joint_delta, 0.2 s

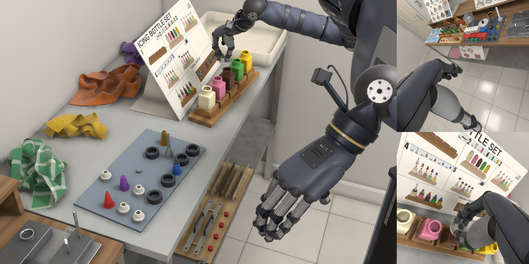R joints -46 23 64 115 32 -70 32, 153 -659 185, 0 0 -100, 39 -92 0, 10, tips 14 31 124, 24 55 126, 7 57 125, -10 43 56, -22 41 51. L joints 79 53 -58 124 63 -97 61, 498 202 437, 0 0 -100, -100 0 0, 96, tips 15 12 123, 21 -106 124, 4 -106 125, -13 -107 122, -28 -104 102. Torso joints 888. Camera 856 610 997, -34 -71 -62, -90 44 0

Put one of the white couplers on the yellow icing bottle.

R465496580439610540366490t502511497i498492497m500496498r500500500l500500500 L501499500499500499499500 T499
